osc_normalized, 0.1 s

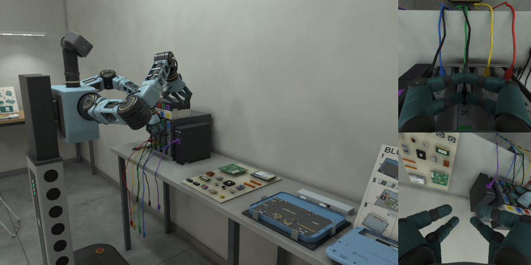R 417 -333 1122, 50 18 -85, -34 94 1, 36, tips 19 -26 111, 19 26 111, -19 18 131, -19 -19 131. L 471 1 891, 20 0 -98, 0 100 0, 0, tips 19 5 108, 19 -5 108, -19 -9 108, -19 9 108. Base. Camera -377 -1464 1324, 60 76 -24, 78 -62 -1

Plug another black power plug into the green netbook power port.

[0.000, 0.000, 0.000, 0.000, 0.000, 0.000, 0.35, 0.000, 0.000, 0.000, 0.000, 0.000, 0.000, 0.000, 0.000, 0.000, 0.000, 0.000, 0.000, 0.000, 0.000, 0.000, 0.000, 0.000, 0.000, 1.00, 0.000, 0.000, 0.000, 0.000, 0.000, 0.000, 0.000, 0.000, 0.000, 0.000, 0.000, 0.000, 0.000, 0.000, 0.000]
